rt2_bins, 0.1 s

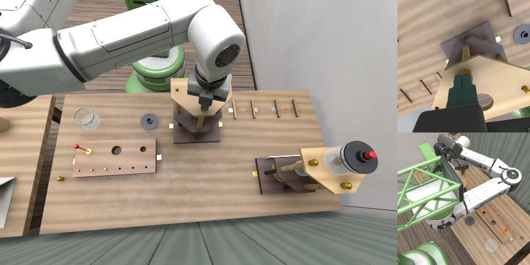R 620 327 1085, 1 2 -100, -14 -99 -2, 0. Base. Camera 858 292 1541, -31 4 -95, -7 100 7

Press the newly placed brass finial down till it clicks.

0 128 128 130 128 128 128 241 128 128 128
